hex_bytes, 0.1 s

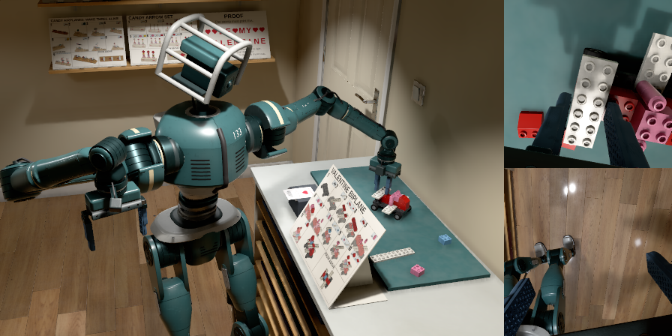R -295 720 1039, 0 100 0, -85 0 -52, 110. L 516 1045 1847, 0 100 -1, 76 0 -65, 34. Base. Camera 1136, 1 46 89, 100 -1 0

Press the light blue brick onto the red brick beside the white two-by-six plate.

8008008008008008000008008017BF8008008008CC800800800
